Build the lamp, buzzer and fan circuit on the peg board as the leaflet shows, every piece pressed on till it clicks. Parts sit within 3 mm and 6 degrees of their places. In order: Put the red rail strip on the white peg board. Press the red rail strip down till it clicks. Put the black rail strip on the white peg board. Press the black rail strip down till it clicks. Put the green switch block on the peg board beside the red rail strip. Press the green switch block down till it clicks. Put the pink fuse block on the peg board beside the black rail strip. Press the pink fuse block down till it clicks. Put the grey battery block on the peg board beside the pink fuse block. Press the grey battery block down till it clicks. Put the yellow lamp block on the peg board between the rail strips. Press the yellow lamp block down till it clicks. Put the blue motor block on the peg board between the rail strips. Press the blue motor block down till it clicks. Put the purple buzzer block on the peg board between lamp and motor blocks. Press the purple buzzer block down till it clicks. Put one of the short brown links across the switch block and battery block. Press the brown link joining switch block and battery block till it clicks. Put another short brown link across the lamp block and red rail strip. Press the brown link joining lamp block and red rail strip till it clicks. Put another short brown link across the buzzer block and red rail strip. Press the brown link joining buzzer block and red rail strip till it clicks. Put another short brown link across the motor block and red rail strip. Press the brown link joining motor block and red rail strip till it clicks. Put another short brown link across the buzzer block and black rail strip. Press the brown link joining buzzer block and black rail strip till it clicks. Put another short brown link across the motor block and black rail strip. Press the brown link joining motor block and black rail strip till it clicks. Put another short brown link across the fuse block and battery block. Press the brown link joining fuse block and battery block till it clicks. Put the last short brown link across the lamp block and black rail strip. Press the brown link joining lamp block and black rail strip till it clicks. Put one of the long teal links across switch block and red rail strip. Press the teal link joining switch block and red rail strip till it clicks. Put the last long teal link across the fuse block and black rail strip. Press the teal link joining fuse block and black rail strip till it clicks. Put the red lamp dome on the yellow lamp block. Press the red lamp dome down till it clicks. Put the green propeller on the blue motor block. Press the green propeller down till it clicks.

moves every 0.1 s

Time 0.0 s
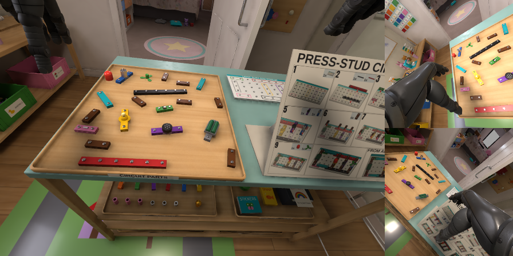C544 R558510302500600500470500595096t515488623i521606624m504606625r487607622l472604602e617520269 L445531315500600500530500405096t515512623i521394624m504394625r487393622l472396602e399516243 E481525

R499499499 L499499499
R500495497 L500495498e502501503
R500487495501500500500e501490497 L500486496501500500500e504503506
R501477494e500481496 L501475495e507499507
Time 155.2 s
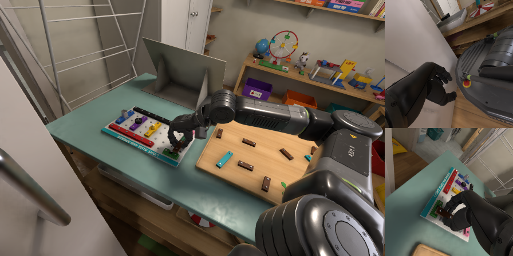C541 R501608342500600500409500540015t515531624i524561625m507561625r490543556l478542551e600556317 L464702167508599515521513403031t515477624i521430626m504430625r488429622l472427609e486590110 E455534

hold
hold
R498501499501501501500
R497504497501502501500
R498507497
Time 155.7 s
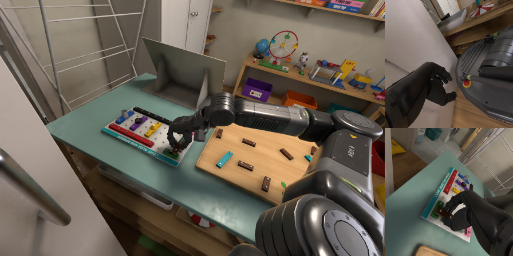C541 R501609341499600501409499542015t515531624i524561625m507561625r490543556l478542551e600557317 L464702167508599515521513403031t515477624i521430626m504430625r488429622l472427609e486590110 E455534

R498509499
R498507500
R499505501
hold
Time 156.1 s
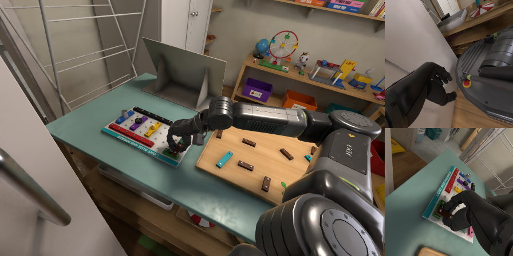C541 R501612341499600501409499542015t515531624i524561625m507561625r490543556l478542551e600557317 L464702167508599515521513403031t515477624i521430626m504430625r488429622l472427609e486590110 E455534

R500501502
R500501502
R500502501
R499503500
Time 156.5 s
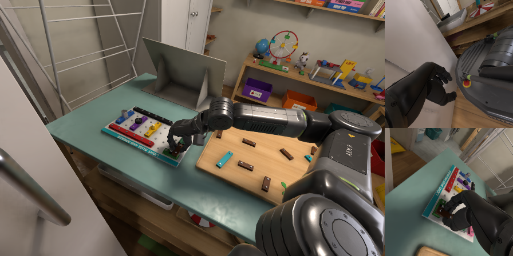C541 R501613342499600501409499542015t515531624i524561625m507561625r490543556l478542551e600557317 L464702167508599515521513403031t515477624i521430626m504430625r488429622l472427609e486590110 E455534

R498503500
R499503500
R499503500500500500500
hold
hold
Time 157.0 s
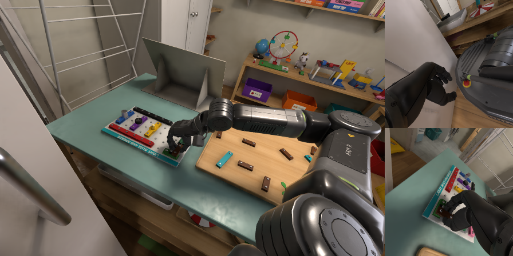C541 R501613342498600501409498542015t515531624i524560625m507561625r490543556l478542551e600557317 L464703167508599515521513403031t515477624i521430626m504430625r488429622l472427609e486591111 E455534

R499501500499500499500t501510497i499495499m499495498
R499500500499500498500t501500500i500500501m500500501
R499500500t500499500i500501500m500501500
Rt500499500i500502500m500502500
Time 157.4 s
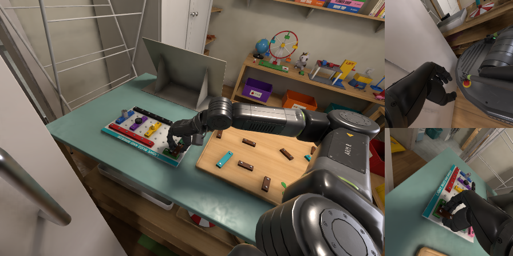C541 R501613342500600500409500542018t515529625i524562626m507562626r490543556l478542551e599556318 L464702167508599515521513403031t515477624i521430626m504430625r488429622l472427609e486591110 E455534

Rt500499500i500502499m500502499
Rt500498500i500503500m500503500
Rt500497500m500503500
R499499500t500498500i500502500
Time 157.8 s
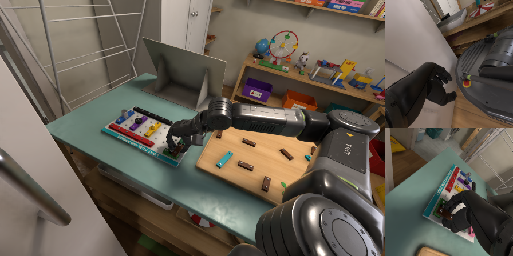C541 R501613342500600500409500542023t515527624i524565625m506565626r490543556l478542551e599556318 L464702167508599515521513403031t515477624i521430626m504430625r488429622l472427609e486590110 E455534

hold
R499498500t500499500i500502500m500502500
R499492500t500498500i500503500m500503500r500499502l500499501
R500487500r500498506l500498503
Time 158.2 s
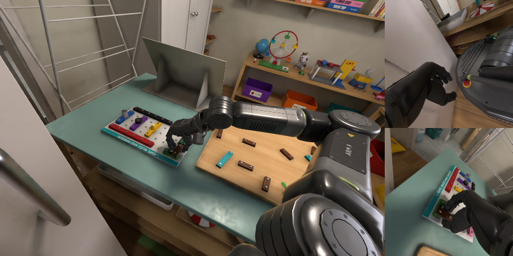C541 R501611342500600500409500542027t514525624i524567625m506568626r490542557l478542551e599556317 L464702167508599515521513403031t515477624i521430626m504430625r488429622l472427609e486590110 E455534

R504489497r500498505l501498506
R508494494i500501500r500497504l501499504
R509498493r500498503l501498503
R507500494r500499503l501499503
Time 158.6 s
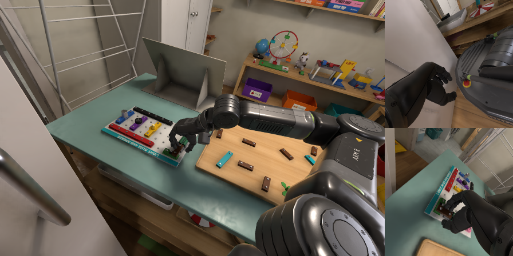C541 R504609339500600500409500542029t514525624i524568625m506569626r490539563l479539557e602557314 L464702167508599515521513403031t515477624i521430626m504430625r488429622l472427609e486590110 E455534

R503502497t501500500
R501503499r500500502l500500502
R499505500r500501501
R499507500r500501501l500500501
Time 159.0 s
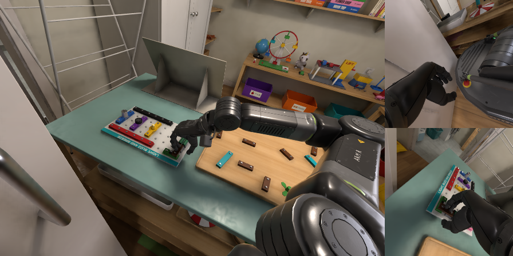C541 R505611339500600500409500542029t515525624i524568625m506569625r490540565l479539559e603557313 L464702167508599515521513403031t515477624i521430626m504430625r488429622l472427609e486590110 E455534

R499508500r500501501
R500510500
R500512500
R501513500
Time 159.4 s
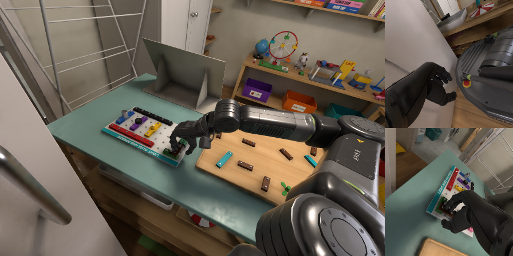C541 R504612340498600502409498542026t515525624i523566624m506566624r490540566l479539560e603557314 L464703168508598515521513403031t515477624i521430626m504430625r488429622l472427609e486591111 E455534

R501513500i501503501m500503501
Ri501504502
Ri501505502m500505502
Ri501506503
Ri501507503m500506503
R502507499i501508503m500507503
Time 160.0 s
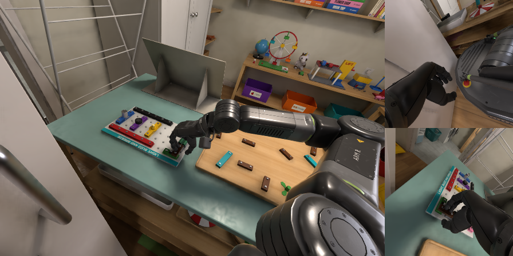C541 R504612340497600502409497542026t515525624i523565624m506566624r490540566l479539560e603557314 L464703168508598515521513403031t515477624i521430626m504430625r488429622l472427609e486591111 E455534

R502498499i501509503
R503489500i502510502m501507502
R505480502499500498500e504503496
R518478507500504499500i500499499m500499499e512507486
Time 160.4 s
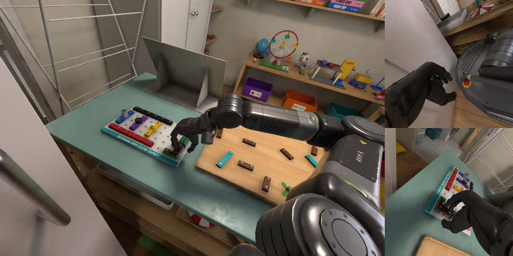C541 R505608339500600500409500542034t515525624i525574627m507573627r490540566l479539560e604557312 L464702167508599515521513403031t515477624i521430626m504430625r488429622l472427609e486590110 E455534

R538483514500510499500i499495499m500496499e524512470
R554490519500516500500i499495499e527513458
R560496522500521500500m500498499e527514454
R561499523499523500500e520514457
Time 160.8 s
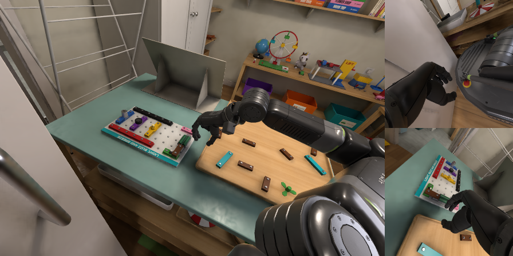C541 R525603347500600500420499560030t515525624i524570626m507570626r490540566l479539560e614563298 L464703167508599515521513403031t515477624i521430626m504430625r488429622l472427609e486591111 E455534

R561500524499522499500e517512460
R561500524500521499500e513509464
R562499524500520499500e510505469
R564499524500521499500e507505474
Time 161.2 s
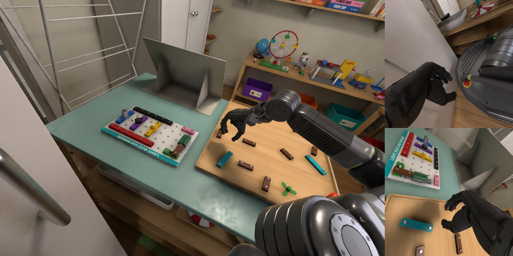C541 R548602355499600500439500579030t515525624i524570626m507570625r490540566l479539560e620567282 L464702167508599515521513403031t515477624i521430626m504430625r488429622l472427609e486590110 E455534

R564500524500521499500e506504477
R562500524500520499500e504503483
R562499524500520499500e503500488
R563499524501521499500e501501494
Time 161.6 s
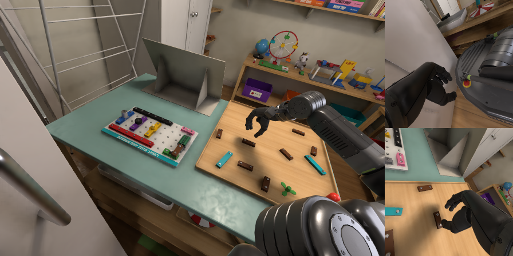C541 R574603365500600499464501593030t515525624i524570626m507570625r490540566l479539560e621568276 L464703167508599515521513403031t515477624i521430626m504430625r488429622l472427609e486591110 E455534

R563500523501521499500e501499496
R562500523500520499500e500499501
R562499524500520500500e499496507
R562498525500520500500e497498513
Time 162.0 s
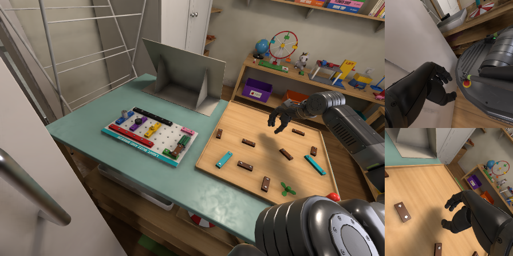C541 R604603376499600499497501600030t515525624i524570626m507570625r490540566l479539560e621567277 L464703168508599515521513403031t515477624i521430626m504430625r488429622l472427609e486591111 E455534

R562498524500520499500
R561498524501522499500
R559498524501525499500
R554500522500523499500
